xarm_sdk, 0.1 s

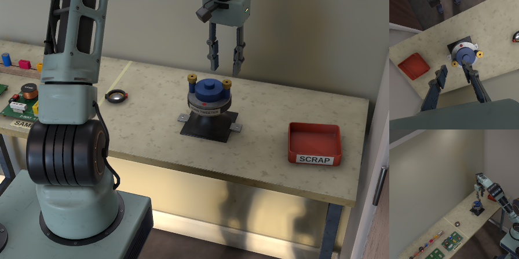R 558 -122 207, 0 0 -100, 13 99 0, 45. Base. Camera -527 -402 944, 72 24 -64, 30 -95 -2
arm.set_servo_cartesian([558.0, -122.3, 207.2, -179.9, -0.1, 172.7])
arm.set_gripper_position(274)
base.move(0.0, 0.0, 0.0)

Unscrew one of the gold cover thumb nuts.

arm.set_servo_cartesian([558.0, -121.4, 207.6, -180.0, 0.3, 172.5])
